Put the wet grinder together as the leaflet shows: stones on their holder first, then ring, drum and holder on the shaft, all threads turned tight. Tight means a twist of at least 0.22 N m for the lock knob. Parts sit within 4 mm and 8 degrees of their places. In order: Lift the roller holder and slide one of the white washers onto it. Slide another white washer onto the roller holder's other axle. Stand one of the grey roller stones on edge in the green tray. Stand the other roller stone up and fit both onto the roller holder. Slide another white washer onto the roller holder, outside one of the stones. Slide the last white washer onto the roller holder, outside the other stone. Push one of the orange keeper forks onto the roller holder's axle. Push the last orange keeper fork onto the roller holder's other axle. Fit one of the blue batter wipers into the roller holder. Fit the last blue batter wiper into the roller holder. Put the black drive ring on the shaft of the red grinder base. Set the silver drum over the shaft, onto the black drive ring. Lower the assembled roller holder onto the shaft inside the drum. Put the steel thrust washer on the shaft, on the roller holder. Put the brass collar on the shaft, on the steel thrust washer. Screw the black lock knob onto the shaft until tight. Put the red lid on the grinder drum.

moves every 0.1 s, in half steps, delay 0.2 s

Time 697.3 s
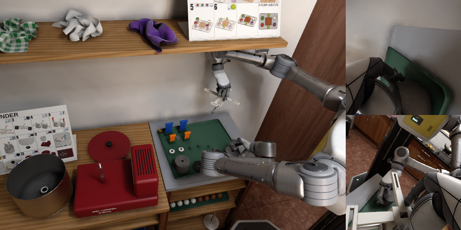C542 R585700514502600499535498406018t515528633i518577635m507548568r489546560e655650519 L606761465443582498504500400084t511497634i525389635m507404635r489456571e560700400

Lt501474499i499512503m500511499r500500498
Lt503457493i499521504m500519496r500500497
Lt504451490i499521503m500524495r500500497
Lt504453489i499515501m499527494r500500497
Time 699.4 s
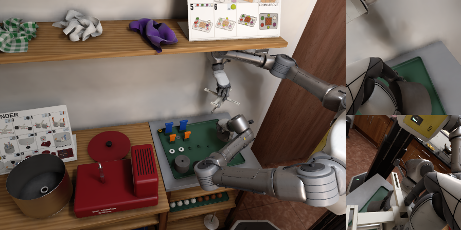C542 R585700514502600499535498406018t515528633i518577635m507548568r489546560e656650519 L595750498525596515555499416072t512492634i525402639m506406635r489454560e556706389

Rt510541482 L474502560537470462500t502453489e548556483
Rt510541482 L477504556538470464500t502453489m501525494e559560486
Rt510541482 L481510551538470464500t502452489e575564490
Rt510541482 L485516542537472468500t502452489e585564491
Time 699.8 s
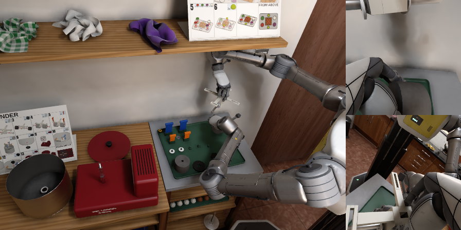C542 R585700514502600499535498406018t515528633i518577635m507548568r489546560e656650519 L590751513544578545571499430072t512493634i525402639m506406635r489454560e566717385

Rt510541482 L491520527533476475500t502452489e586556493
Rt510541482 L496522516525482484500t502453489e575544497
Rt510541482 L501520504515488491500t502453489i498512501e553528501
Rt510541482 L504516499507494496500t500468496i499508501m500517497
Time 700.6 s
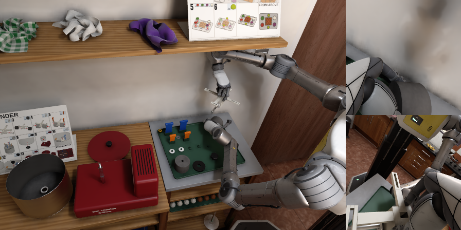C542 R585700514502600499535498406018t515528633i518577635m507548568r489546560e656650519 L588758520547557567582499443076t511496634i525402639m506405636r489454560e586730383

Rt510541482 Lt500499500m500499500
Rt510541482 Lt500502500i500501500m500497500
Rt510541482 Lt499506500i500495499m501491500r500502504
Rt510541482 Lt498511499i500489497m501489499r500503507
Rt510541482 Lt499508500i500488497m501493500r500502508
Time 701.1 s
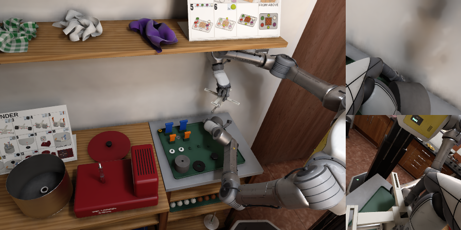C542 R585700514502600498535498406018t515528633i518577635m507548568r489546560e655650519 L588758520547557567582499443079t511497634i525402638m506402636r489454560e586731383

Rt510541482 Lt499504500i500491498m500498500r500501506
Rt510541482 Lt500499500r500500504
Rt510541482 L499496496r500500503
Rt510541482 L496488491t500499500i500499500
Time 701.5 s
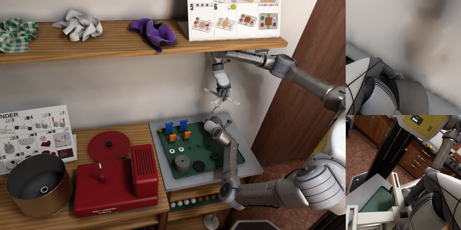C542 R585700514502600498535498406018t515528633i518577635m507548568r489546560e655650519 L588758520547557567582499443099t509506634i525389635m507393635r489457569e586731383

Rt510541482e493490496 L490478481
Rt510541482 L481466470498500501500
Rt510541482e491484496 L473458462492502506500e474492489
Rt510541482 L467456452484506514500e413462478
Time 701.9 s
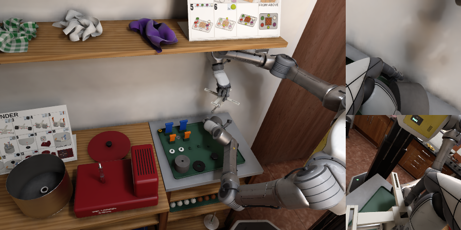C542 R585700514502600499535498406018t515528633i518577635m507548568r489546560e655649519 L587755518547558567582499443098t510505634i525387635m507393636r489457571e582730380

R501494496t510541482 L462460441474510520500t500502500m500498500
R499494496t510541482e491494496 L450470429464512526500
R498490493t510541482e489484495 L448474423460514529500
R497488487t510541482e485482494 L445478418459516533500
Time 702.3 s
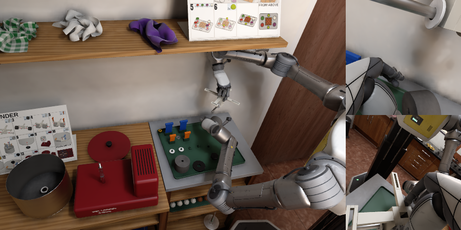C542 R584699514502600498535498406018t515528633i518577635m507548568r489546560e655647519 L577747504540575553579500439100t509506634i525388635m507392636r489457571e563720375

R489492477t510541482e478486488 L443482415458516535500
R476512465502498500500t510541482 L442486413460514535500
R465540452t510541482 L440490412460514535500
R459570442t510541482 L440494412460514537500e449434483
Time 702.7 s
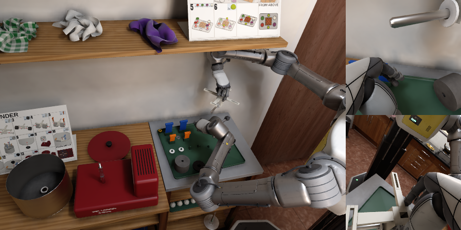C542 R581700510501600499535499406018t515528633i518577635m507548568r489546560e653644517 L565744486523594526573501431101t509507634i525388635m507391636r489457571e546705369

R459590442t510541482 L441496415461514540500e454436484
R461600444t510541482 L443500415463514540500i500501500e465444483
R465606450t510541482 L446502414463514540500e471452482
R472606458501500502500t510541482 L449506417464514543500i500502500
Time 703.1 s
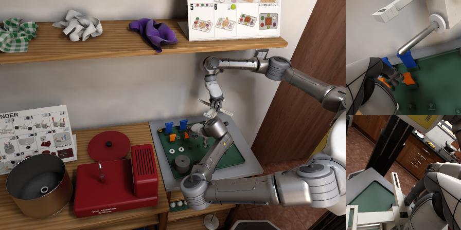C542 R573715499502600499536498407018t515528633i518577635m507548568r489546560e643655511 L552744469500600501566501425101t509507634i525388635m507391636r489457571e537693364

R481602470t510541482i506458482 L453512424464514543500i500502500
R493590488t510541482e471546462 L461518436467512541500
R503572503t510541482 L470524449472512538500
R510546511t510541482 L483522469479508528500
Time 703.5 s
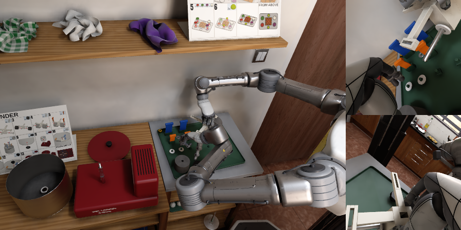C542 R567740492502600499536498407018t515528633i516577635m507548568r489546560e636667503 L539747449466591477557501418099t509507634i525391635m507391636r489457571e534687360

R510522509501500502500t510541482 L494514484487504517500
R509506504t510541482 L500504494494502509500
Rt510541482
Rt510541482
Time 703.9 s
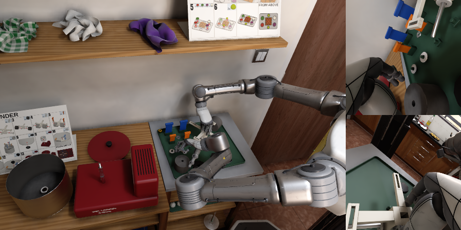C542 R568747494501600500536499407018t515528633i515577635m507548568r489546560e636671501 L536750445452582469553500415099t509507634i525391635m507391636r489457571e534688361

Rt510541482
Rt510541482
hold
L504500501
R504496499
hold
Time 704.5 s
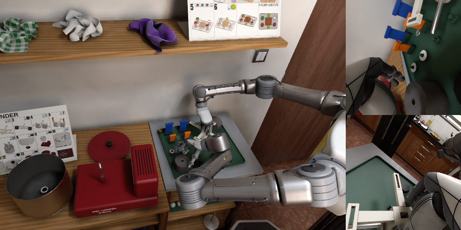C542 R568747494501600500536499407018t515528633i515577635m507548568r489546560e636671502 L536750445452582469553500415099t509507634i525391635m507391636r489457571e534688362

hold
R504496501500498498500 L502504500
R505494503 L502512500
R507494506503496497500 L502522500e504506507
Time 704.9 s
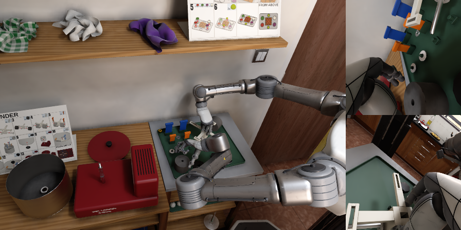C542 R568747494502600500536499407018t515528633i515577635m507548568r489546560e636671501 L536751445452582469553500415099t509507634i525391635m507391636r489457571e534688362

R510494511503494495500 L504530501t500498500i500503500m500501500
R513496514 L504534501t501495500i500506500m500504500
R513496514 L504534501t501495500i500506500
R512496511 L504526501501500502500t501495500i500506500m500505500
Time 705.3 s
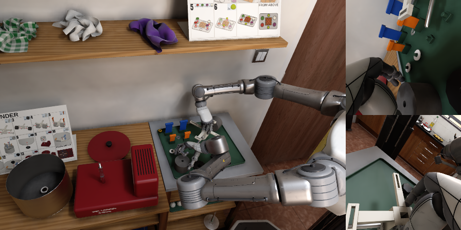C542 R570747497505600501539499408018t515528633i515577635m507548568r489546560e634670500 L536757445452582469553500416095t510504634i525394635m507393636r489457571e536691363

R511498507 L504516501t501495500i500506500m500505500
Lt501495500i500506500m500505500
Rt508540482i508457481 Lt501495500i500506500m500505500
Lt501495500i500506500m500505500
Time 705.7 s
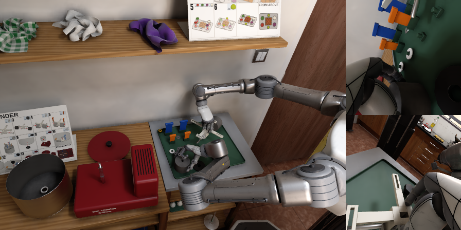C542 R571747498504600501539499408018t515528633i515577635m507548568r489546560e635670501 L536761445451582469554501416081t511498634i525402635m507399636r489457571e537693363

Lt500498500i500506500m500505500
Lt500499500i500501500m500505500
Lt500498500i500501500m500500499
L502498499t501480500i500510500m500508499r500500499
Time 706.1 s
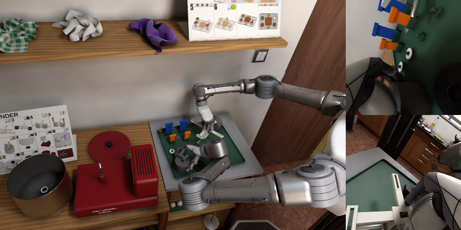C542 R571747498504600501539499408018t515528633i516577635m507548568r489546560e635670501 L536761445451582470554501416076t511496634i525405635m507404636r489457571e537693363

Lt503461495i499519499m500516497r500500497
Rt507540483 Lt504449490i498526498m500523496
Lt504451489r500500497
Lt504451488i498528497m500525495r500500497
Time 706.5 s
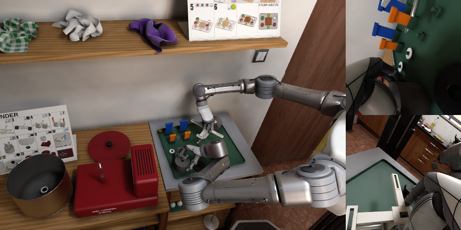C542 R571747498504600501539499408018t515528633i516577635m507548568r489546560e635670501 L536761445451582470554501416072t511493634i526406635m507404635r489457569e537693363

Rt507540483 Lt504451488r500500497
R502498499t507540483 Lt504451488r500500497
R500498494t507540483 Lt504451488r500499497
R497496489t507540483 Lt504450488r500499497
R494496484t506540483 Lt505450488m499524495r500499497
